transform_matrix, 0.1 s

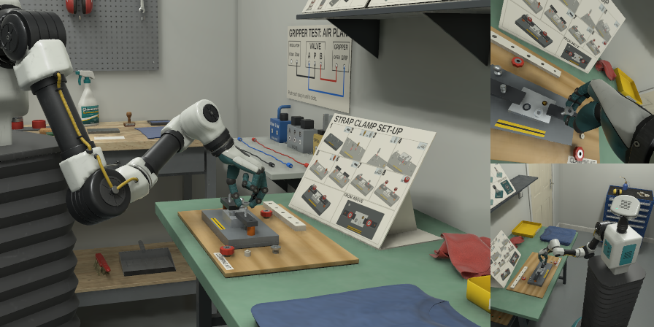R 413 -394 106, 0 0 -100, 71 -70 0, 15, tips 15 30 124, 24 60 125, 6 60 126, -10 43 56, -22 42 51. Base. Camera -741 -1287 481, 77 60 -19, 61 -79 0
matrix: 0.700 0.714 -0.003 0.413 0.714 -0.700 -0.002 -0.394 -0.004 -0.001 -1.000 0.106; gripper: 0.015; thumb: 0.015 0.030 0.124; index: 0.024 0.060 0.125; middle: 0.006 0.060 0.126; ring: -0.010 0.043 0.056; little: -0.022 0.042 0.051
base: 0.000 0.000 0.000

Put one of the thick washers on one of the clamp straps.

matrix: 0.700 0.714 -0.003 0.413 0.714 -0.700 -0.002 -0.395 -0.003 -0.001 -1.000 0.101; gripper: 0.001; thumb: 0.015 0.039 0.122; index: 0.023 0.056 0.124; middle: 0.006 0.055 0.124; ring: -0.010 0.042 0.057
